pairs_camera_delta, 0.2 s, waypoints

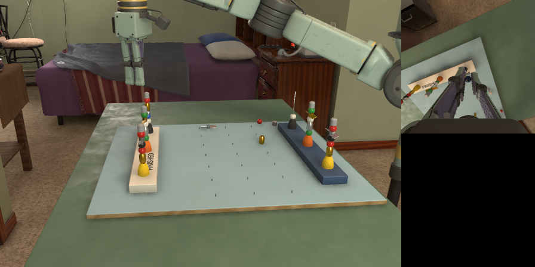R -151 -135 869, 0 93 37, 30 -36 89, 13. Base. Camera 355, 0 -93 -37

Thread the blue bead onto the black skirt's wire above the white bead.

position x=+52 y=-14 z=-3 rotation rx=-0.3 ry=-2.7 rz=-1.2 grip=-4 | base forward=+0 left=+0 turn_left=+0.0
